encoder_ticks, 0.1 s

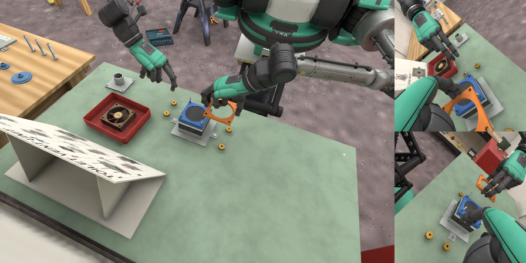R joints 78 96 -71 111 127 -75 -75, 378 -347 949, 2 1 -100, 10 100 1, 96, tips 15 -12 123, 23 106 124, 6 106 126, -10 40 66, -21 39 59. L joints 96 20 -84 95 102 -61 -24, 430 -115 963, 0 0 -100, 9 100 0, 79, tips 14 -1 125, 24 -94 126, 7 -95 125, -10 -43 56, -22 -42 51. Torso joints 223. Camera 878 -85 1421, -59 -13 -80, -30 95 7
2940,3137,1245,3311,3498,1193,1199,96,15,-12,123,23,106,124,6,106,126,-10,40,66,-21,39,59,3140,2278,1090,3125,3211,1358,1772,79,14,-1,125,24,-94,126,7,-95,125,-10,-43,56,-22,-42,51,223

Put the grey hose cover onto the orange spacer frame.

2914,3190,1214,3233,3529,1155,1062,96,15,-11,123,23,105,125,6,105,126,-10,40,66,-21,39,60,3146,2220,1084,3086,3198,1368,1792,64,15,-23,125,23,-81,127,7,-84,125,-11,-42,56,-21,-41,51,223
